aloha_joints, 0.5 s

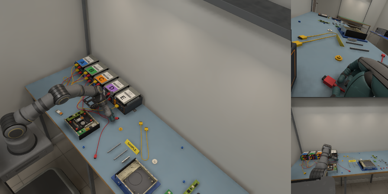R joints 14 62 21 72 108 -74 -10, 578 -153 2, 38 -30 -88, -56 -83 5, 4, tips 15 27 90, 15 50 91, 5 36 63. Torso joints 564. Base. Camera -49 -870 1203, 55 43 -72, 69 -72 10
[0.238, 1.082, 0.365, 1.253, 1.883, -1.291, -0.177, 0.05, 0.015, 0.027, 0.090, 0.015, 0.050, 0.091, 0.005, 0.036, 0.063, 0.564, 0.000, 0.000, 0.000]

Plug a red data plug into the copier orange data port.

[0.235, 1.099, 0.361, 1.242, 1.879, -1.284, -0.170, 0.00, 0.016, 0.034, 0.088, 0.016, 0.044, 0.089, 0.005, 0.037, 0.059, 0.564, 0.000, 0.000, 0.000]
